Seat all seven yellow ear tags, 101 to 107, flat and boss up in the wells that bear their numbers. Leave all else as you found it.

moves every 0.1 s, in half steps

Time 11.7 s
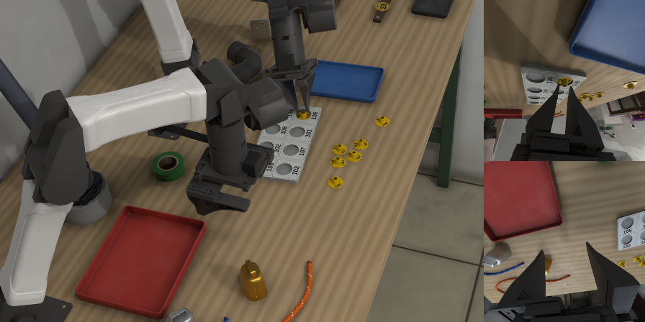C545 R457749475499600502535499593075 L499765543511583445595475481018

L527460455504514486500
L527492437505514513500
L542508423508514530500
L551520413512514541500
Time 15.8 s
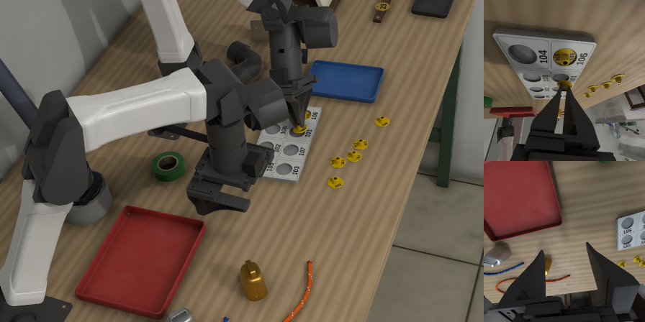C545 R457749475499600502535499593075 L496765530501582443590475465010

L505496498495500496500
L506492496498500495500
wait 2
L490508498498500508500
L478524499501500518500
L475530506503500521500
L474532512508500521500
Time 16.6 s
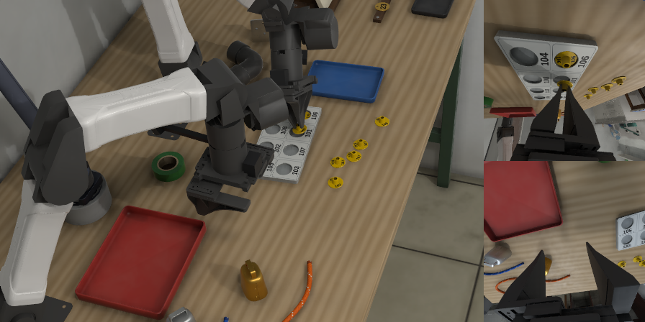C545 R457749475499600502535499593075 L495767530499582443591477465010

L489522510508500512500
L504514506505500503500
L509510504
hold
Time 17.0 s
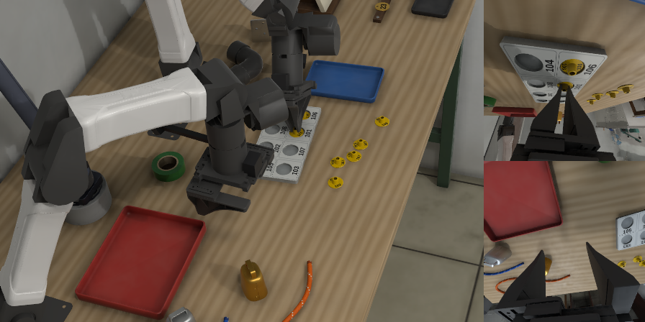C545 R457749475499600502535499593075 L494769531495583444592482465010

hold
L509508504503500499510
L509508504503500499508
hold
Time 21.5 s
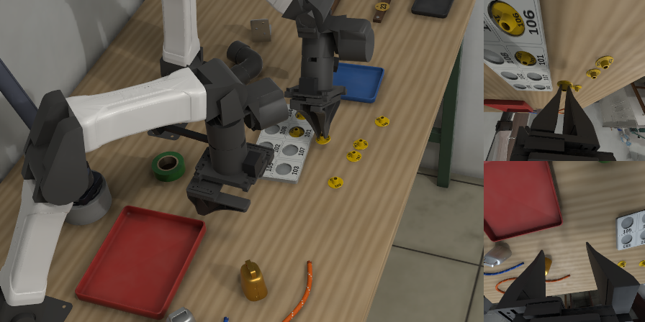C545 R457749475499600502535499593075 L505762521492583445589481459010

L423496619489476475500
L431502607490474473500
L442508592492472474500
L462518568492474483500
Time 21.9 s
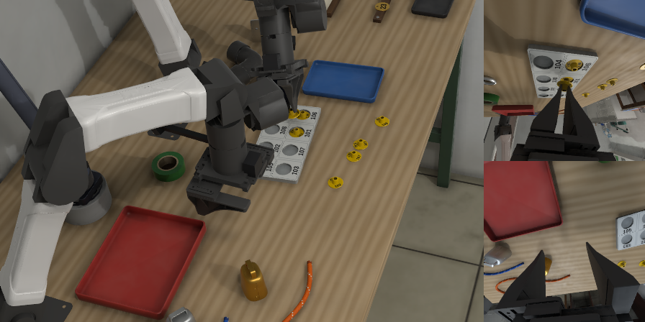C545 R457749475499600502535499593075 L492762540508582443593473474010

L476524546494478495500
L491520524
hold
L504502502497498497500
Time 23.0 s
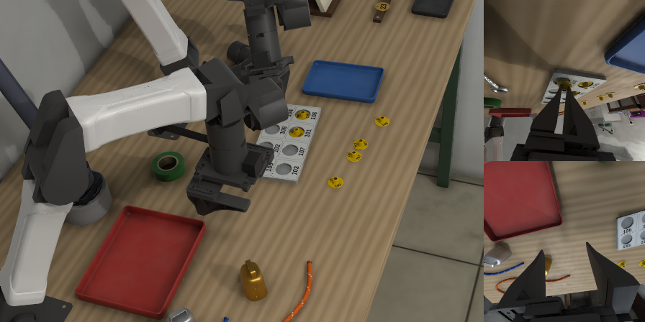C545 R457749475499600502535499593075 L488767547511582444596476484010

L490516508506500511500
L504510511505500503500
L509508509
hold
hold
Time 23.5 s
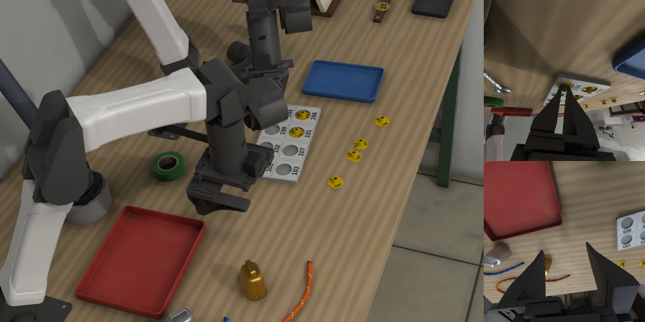C545 R457749475499600502535499593075 L486769547507583444597481484010

L509506509504500500510
L509506509504500500508
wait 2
L507502508504500495500
L505486504506502483500
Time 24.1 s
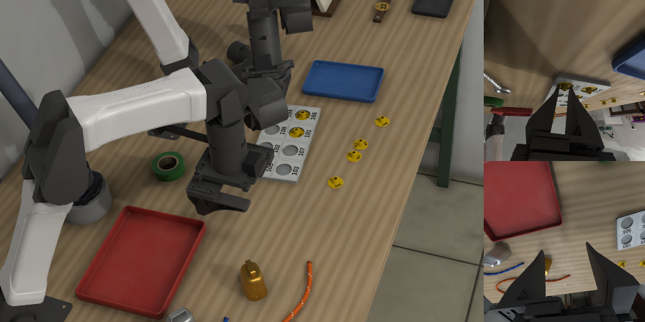C545 R457749475499600502535499593075 L487769547507583444597481484018

L506468501506504468500
L520446494506508459500
L535440485506510463507
L540462475505512489500
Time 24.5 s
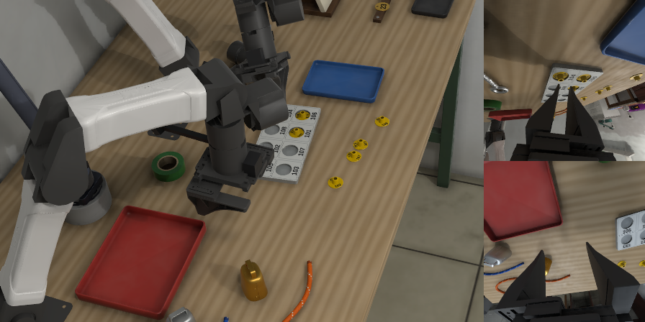C545 R457749475499600502535499593075 L487764546517581444593469482018

L544488467504510515500
L560496460504508528500
L567504454507508536500
L569506450508506535500
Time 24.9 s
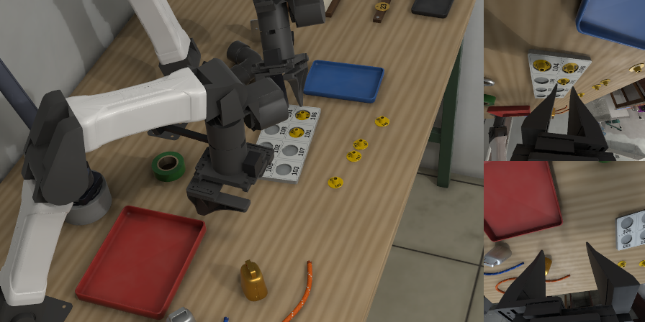C545 R457749475499600502535499593075 L495762540510582444593472476025

L571506451509506528500
L568508452510504522500
L568510452509502519500
L569512450509500518500
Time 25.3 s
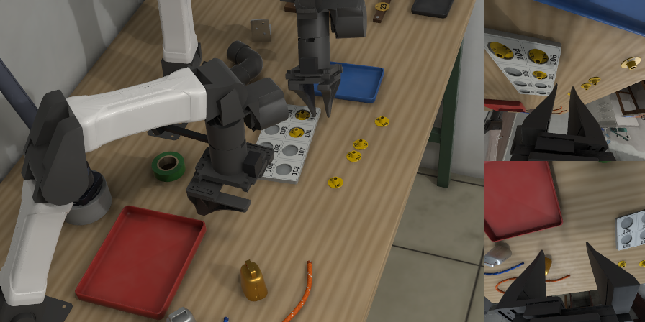C545 R457749475499600502535499593075 L507762532498583445594483470025

L574512448
L567514454510498511500
L558518461508498510500
L543526469508500510500
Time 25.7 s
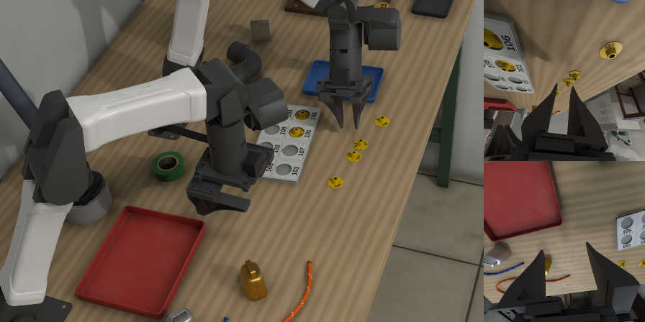C545 R457749475499600502535499593075 L519763523494584446594486469025

L530530478
L517528488
L504522495507500508500
L502516501504500506500
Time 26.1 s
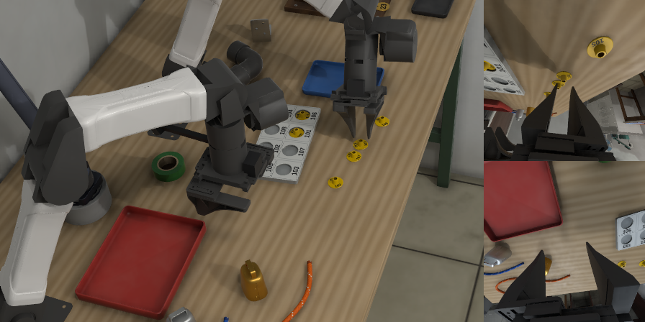C545 R457749475499600502535499593075 L524767520492584447594489468025

L501512503503500503500
L501512503501500503500
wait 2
L494522508506502507500
L490532513510502511500
L497538512509500509500
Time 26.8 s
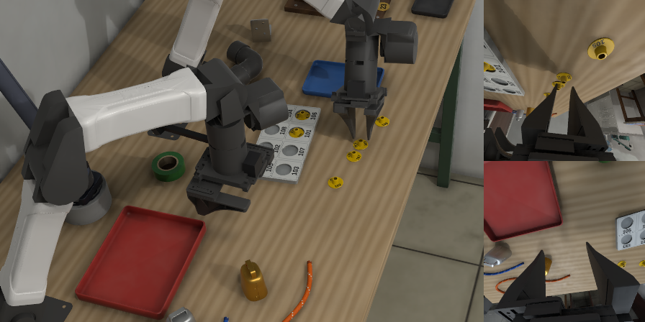C545 R457749475499600502535499593075 L524767520492584447594489468025

L505540509509500504500
L510528507506500501500
hold
hold
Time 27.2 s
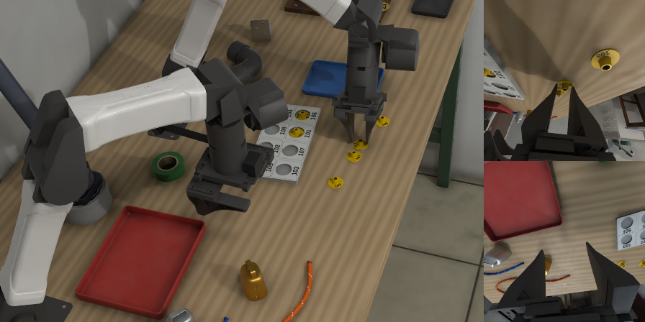C545 R457749475499600502535499593075 L524771520489585448595493468025

L511516505503502497475
hold
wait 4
L505482498501502489500
L498452490498506481500
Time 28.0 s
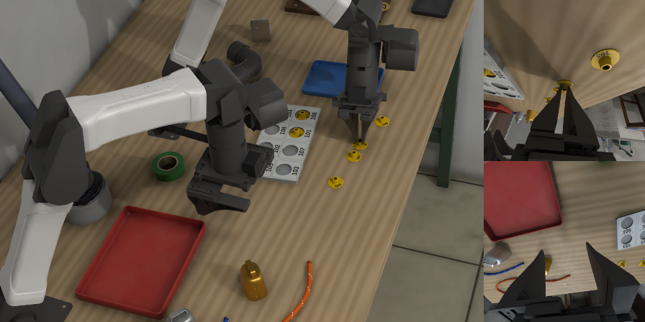C545 R457749475499600502535499593075 L524771520489585448595493468010

L477434474492512474500
L450424455484522468500
L421432437482532467500
L397454426481540469500
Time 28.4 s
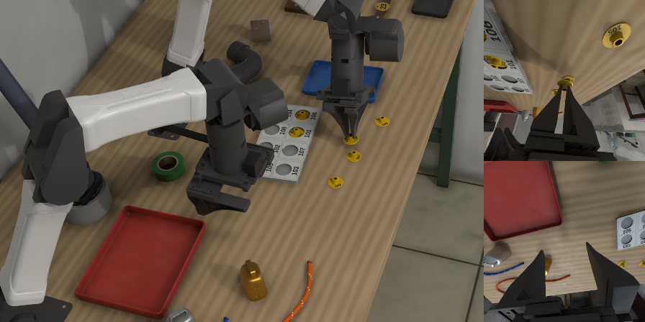C545 R457749475499600502535499593075 L519764518493584446592485464010

L380478425480546476500
L374494429480548477500
L384500437481546480500
L399506447483540484500
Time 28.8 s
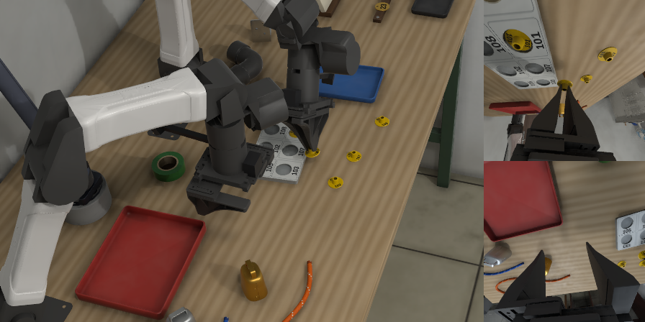C545 R457749475499600502535499593075 L497762508487582444580475445010

L423518458490532493500
L444530468497524503500
L466528478500516504500
hold
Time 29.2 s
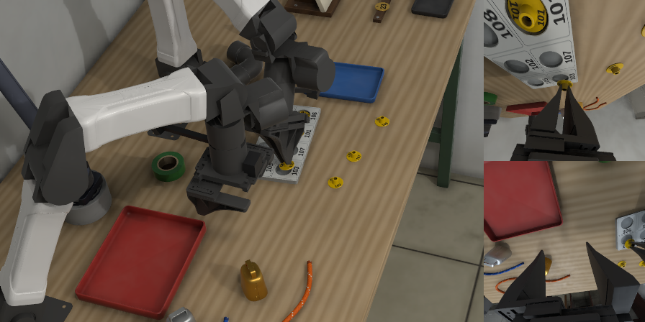C545 R457749475499600502535499593075 L487765504481581445572474436010

L494516493501504503500
L501510498501500503500
L504506500502500501500
hold
L503506499502500501500
hold
L503506499
L498514508507500503500
L492522516512498508500
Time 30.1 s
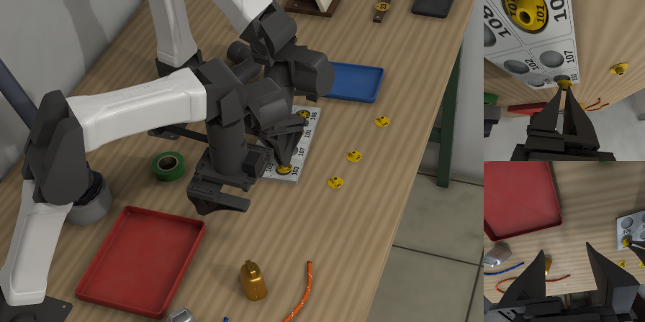C545 R457749475499600502535499593075 L486766504479581446572475435010

L489524519516498509500
L488524521516498509500
L498520514513498506500
L509514504506498501500
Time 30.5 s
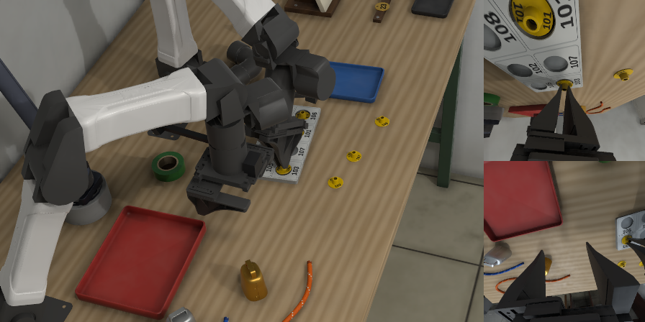C545 R457749475499600502535499593075 L486767505478582448573478435010

L511512501
L512508499503500497500
hold
hold
L512504499503500497510
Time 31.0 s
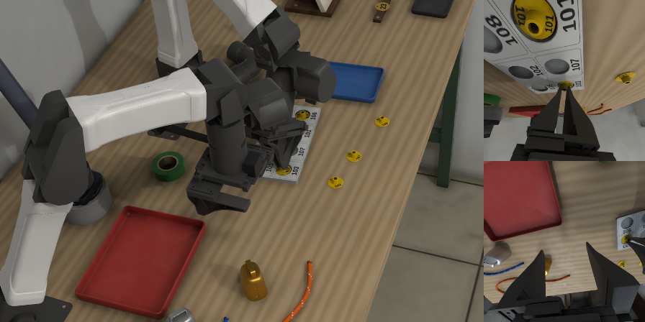C545 R457749475499600502535499593075 L486769505477583449573480435010

L512504499503500497508
hold
hold
L513492501500498491500
L513472506494496484500
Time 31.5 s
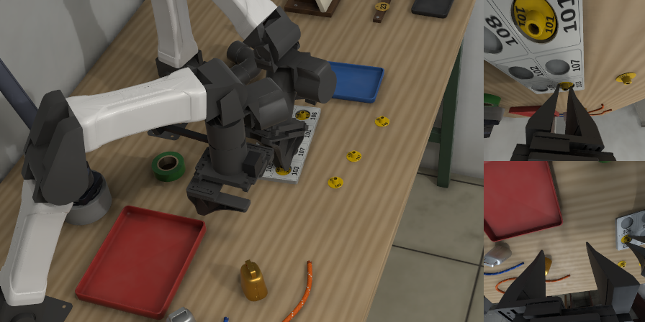C545 R457749475499600502535499593075 L486769505477583449573480435018

L523448502489496477500
L542426491483494470500
L550434488489492477507
L549470494503488497500
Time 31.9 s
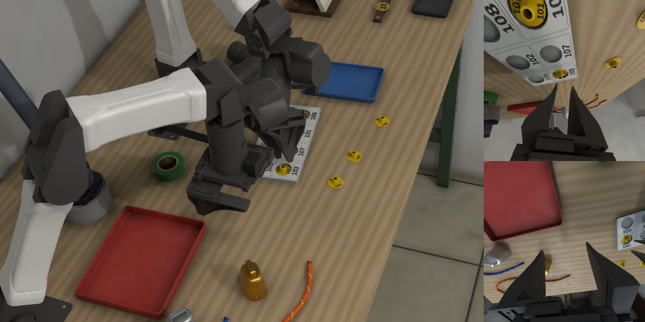C545 R457749475499600502535499593075 L487762505484581444572471437025

L555494495514486513500
L562512494520482523500
L561528497524482529500
L558530498524482529500
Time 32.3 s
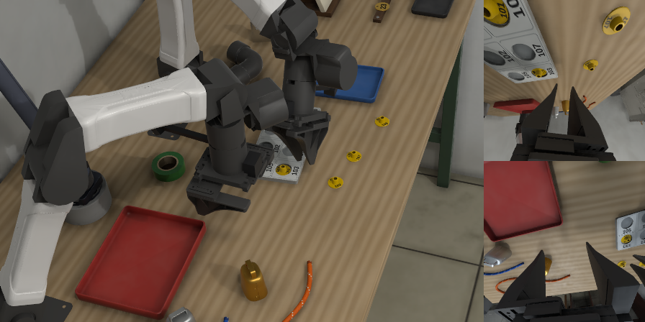C545 R457749475499600502535499593075 L498762501482583446577478440025

L559524496521484525500
L557520496519486520500
L552522498517488516500
L545528499
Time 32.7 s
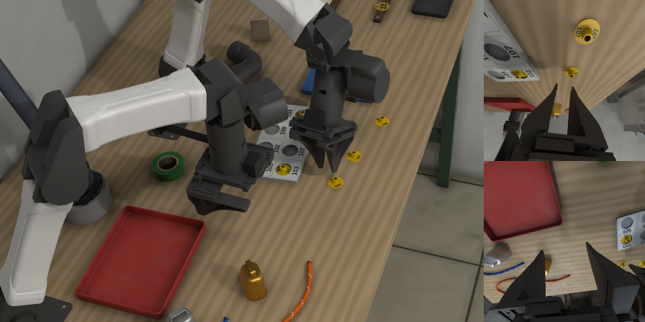C545 R457749475499600502535499593075 L508764497478584450581486442025

L534530503511492510500
L522524506
L510518507506496505500
L503514503503498503500
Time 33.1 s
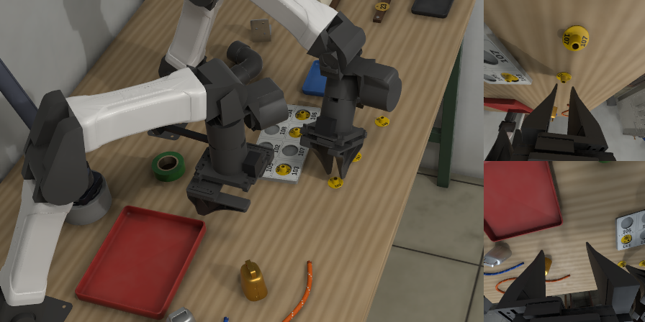C545 R457749475499600502535499593075 L510767496477584451581489443025

L500512500501500503500
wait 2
L498524504506500505500
L498534508509500504500
L501542507
L506542507
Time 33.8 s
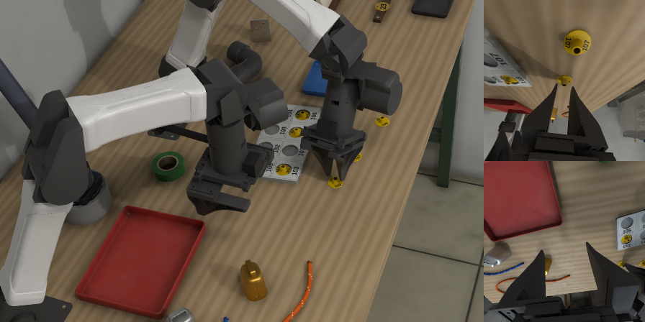C545 R457749475499600502535499593075 L510769496476584452581491443025

L508536506
L508530506506500501500
hold
hold
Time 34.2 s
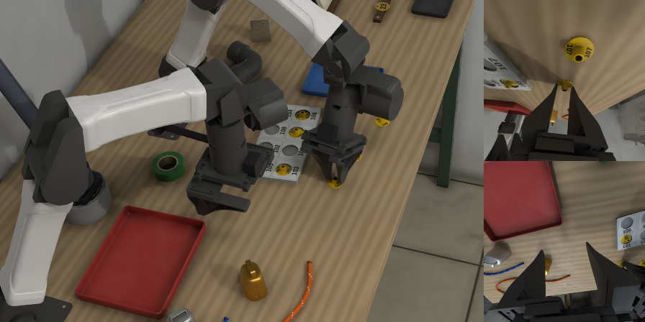C545 R457749475499600502535499593075 L509771497474584453582493443025

hold
L507516503503500497475
hold
L507516503
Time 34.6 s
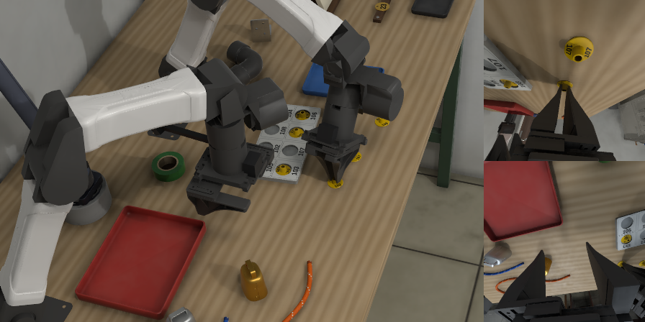C545 R457749475499600502535499593075 L510771496474584453581492443010

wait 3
L506484505500500491500
L501454507494500484500
L484436517486504478500
L460426530480506476500
L437436546479510475500
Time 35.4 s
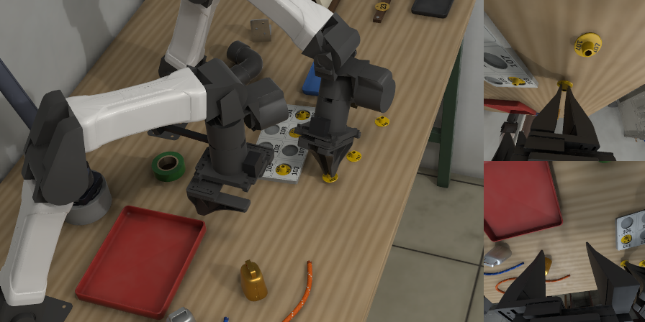C545 R457749475499600502535499593075 L506766499478584451581488442010

L422460559478512477500
L411484569479512479500
L406498571481510480500
L412502561481508478500
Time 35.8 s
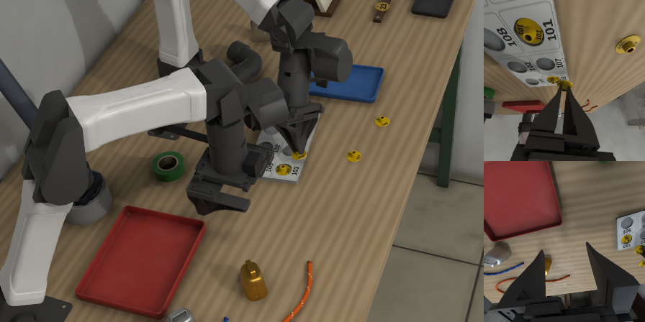C545 R457749475499600502535499593075 L492762510482583447578479441010

L425506549483506479500
L445514534486504487500
L462522524491500496500
L483518512494500499500
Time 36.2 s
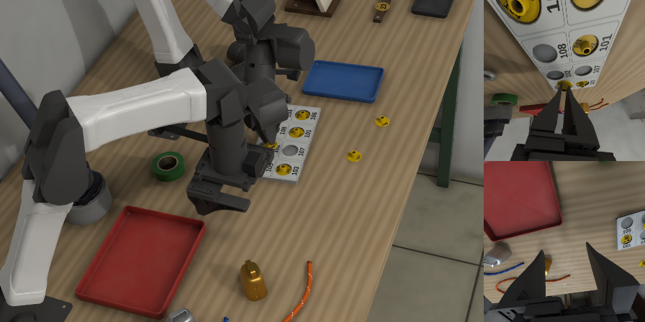C545 R457749475499600502535499593075 L480764519485582444576473441010

L497510503495500497500
L503498497495500496500
L506492496497500497500
L505492498
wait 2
L498506508505500503500
L492518516514498509500
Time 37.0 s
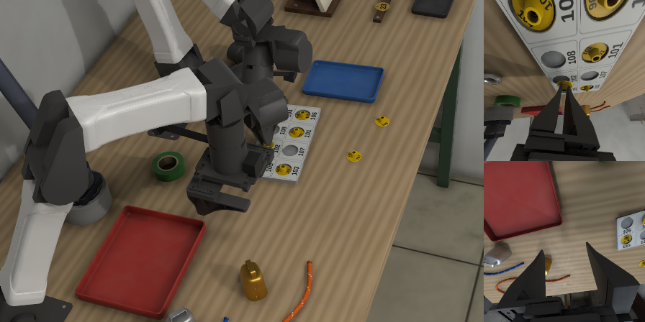C545 R457749475499600502535499593075 L479766520484582445576474441010

L490522522515498511500
L490524522516498512500
L500518515513498506500
L513512506507498499500
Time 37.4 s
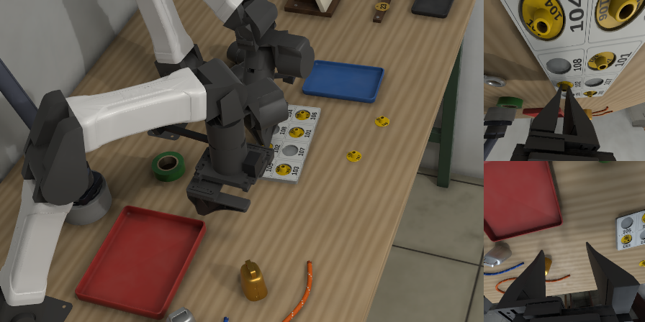C545 R457749475499600502535499593075 L478769521481583448577480440010

L516508503
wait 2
L515504500503500497510
L515504500503500497508
hold
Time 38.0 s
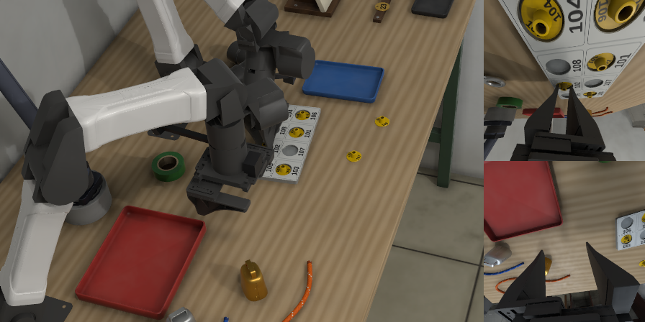C545 R457749475499600502535499593075 L478769521481583448577480440018

L514504502
L512494503501498489500
L511474505495498478500
L521454503488498468500
L539434496485496462500
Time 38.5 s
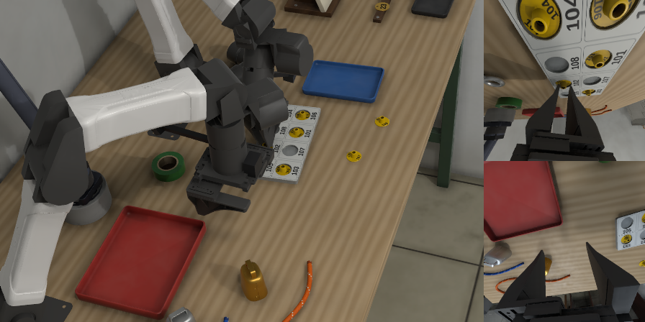C545 R457749475499600502535499593075 L479766521485583446576475441018

L551444495491492476507
L553474500503486499500
L563492498510482516500
L572504498514476526500
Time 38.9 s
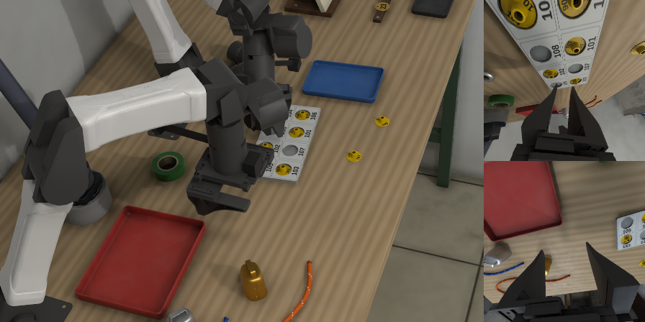C545 R457749475499600502535499593075 L485760519493582443576467444025

L576510498516474532500
L582512498515474529500
L585508497513476524500
L585510497510478520500
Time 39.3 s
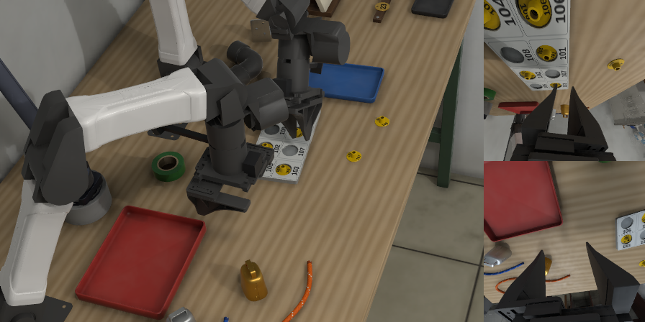C545 R457749475499600502535499593075 L498762517488583446585480451025

L582510498509478518500
L583512497509480518500
L580514498509480515500
L574516497507484514500
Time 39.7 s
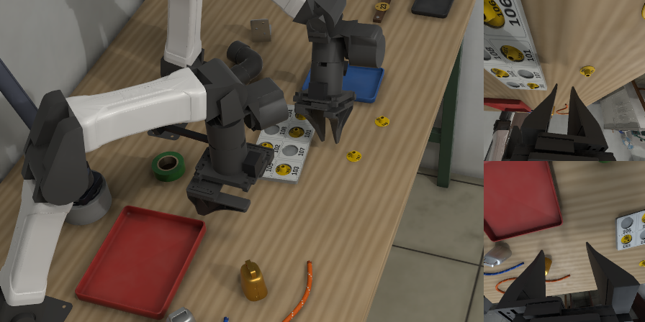C545 R457749475499600502535499593075 L511763515488584446589485457025

L562520500508486512500
L549526503
L533526504
L519522507
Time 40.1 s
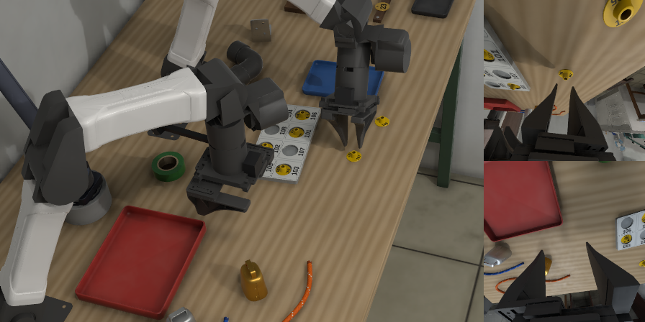C545 R457749475499600502535499593075 L520765513488584446591488460025

L508516506506496507500
L501514503502498505500
L498512499500500504500
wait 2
L489522504502500510500
L484532506505500513500
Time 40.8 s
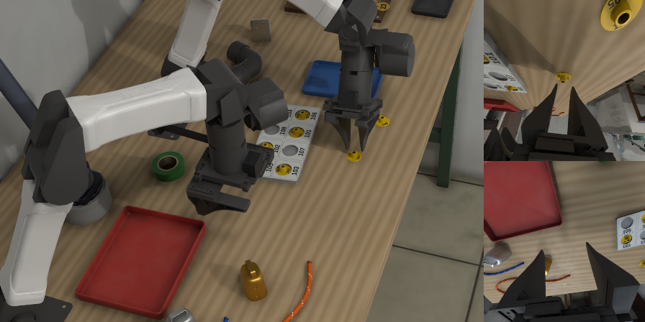C545 R457749475499600502535499593075 L521767512487584447591488460025

L490538502
L500542500503500508500
L503534499
hold
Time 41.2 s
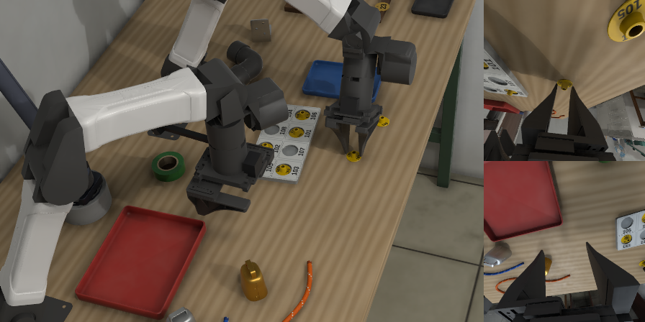C545 R457749475499600502535499593075 L520771513484584448591493460025

hold
L505514498500500500475
hold
hold
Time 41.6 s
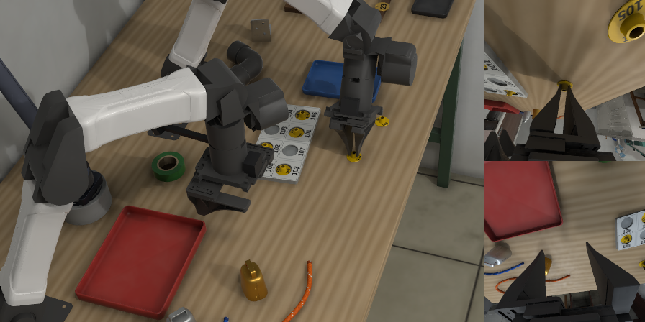C545 R457749475499600502535499593075 L520771513484584448591492460011

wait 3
L500480496497502492500
L491448491492504483500
L469432490486510474500
L442424491480516467500
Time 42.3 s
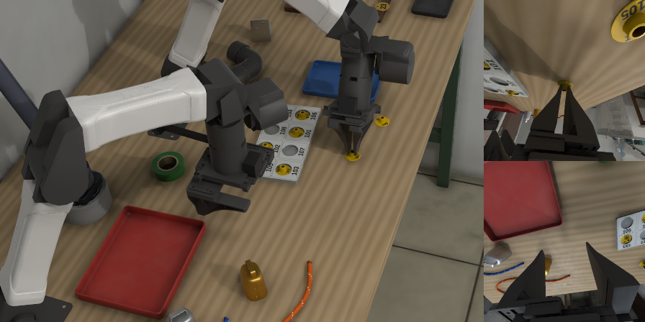C545 R457749475499600502535499593075 L518769513486584447591490460010

L416434492478524461500
L398458492477528463500
L389488497478528470500
L396508501484526477500
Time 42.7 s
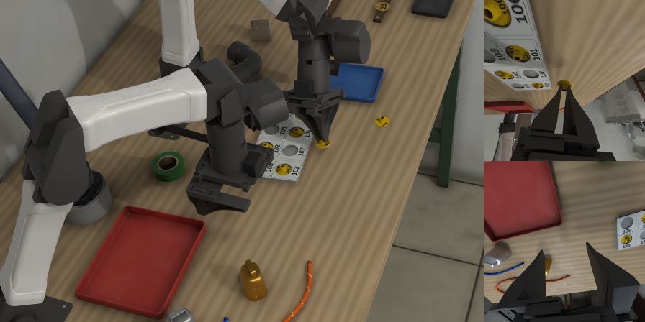C545 R457749475499600502535499593075 L503761514492582443585475453010

L419518500488520488500
L443520496494514495500
L469514490495510497500
L487506490495506497500
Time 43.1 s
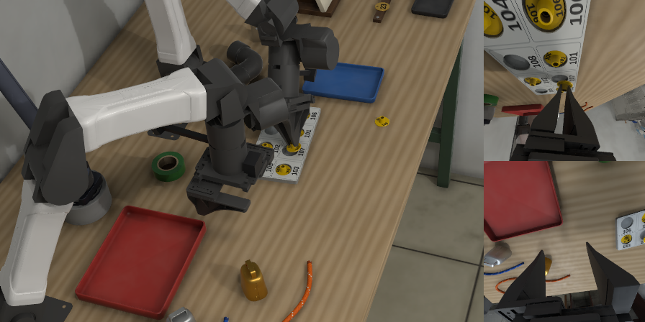C545 R457749475499600502535499593075 L491765517489581443581474448010

L499496493495502496500
L506490496498500495500
L508490497
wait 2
L497504501501500503500
L489516506505500509500
L487522514510500511500
L487526518512498512500
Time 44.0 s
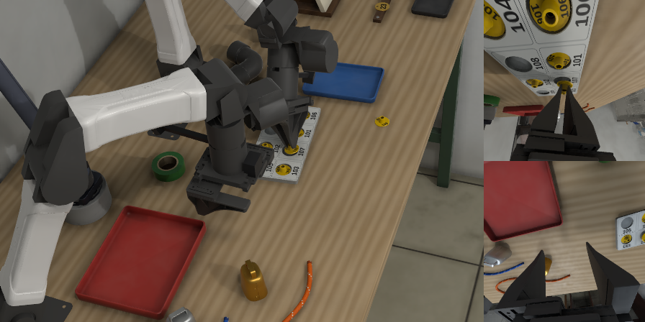C545 R457749475499600502535499593075 L490767517487581443582477448010

L498524514512498508500
L509516509508498502500
L514512504505500498500
hold
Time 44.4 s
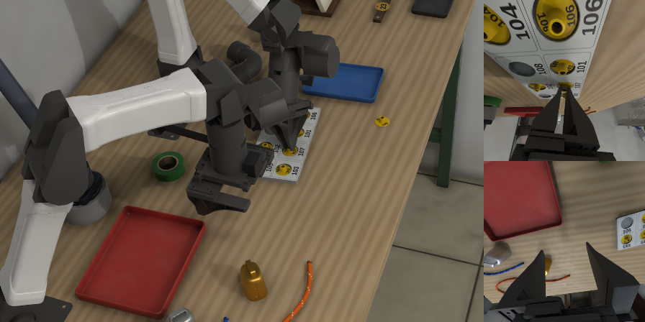C545 R457749475499600502535499593075 L490769518485582445583479447010

hold
L513506501503500497510
L513506501503500497508
hold
hold
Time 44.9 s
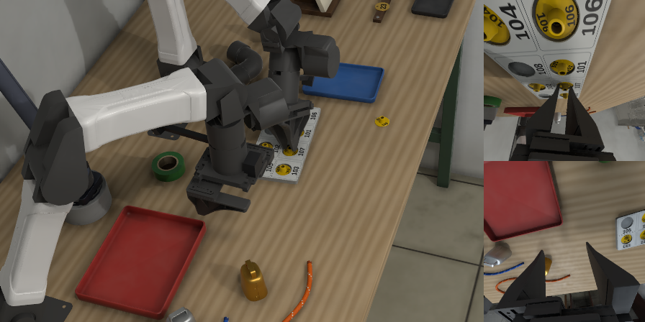C545 R457749475499600502535499593075 L490769518485582445583480447018

L512502503503500495500
L513486506500498487500
L516466509495496478500
L533444511492492470500
L549432514491488467507
L557456524499480484500
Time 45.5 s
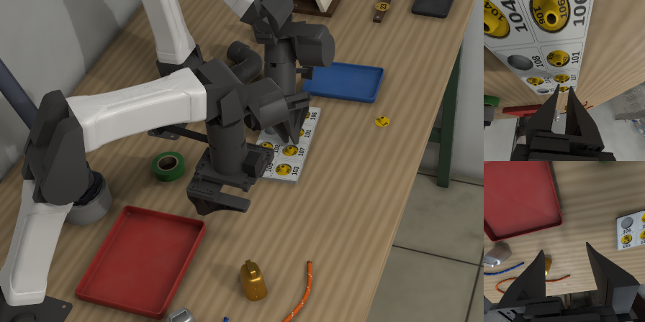C545 R457749475499600502535499593075 L491764518492581443581472449018

L558488538506474505500
L575500543511468518500
L586508548513464528500
L588512552515464529500
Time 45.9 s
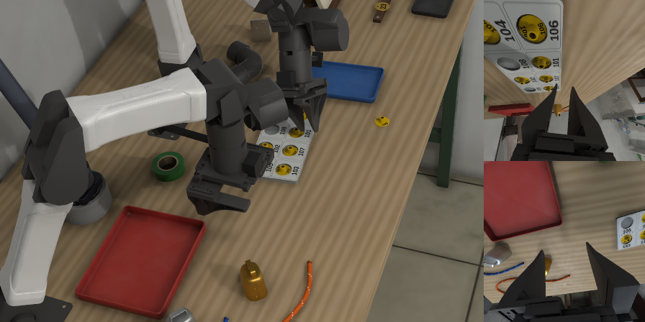C545 R457749475499600502535499593075 L502761522499582442587473459025

L588512552514466526500
L587512551513468524500
L586514553511468523500
L586514553510470522500
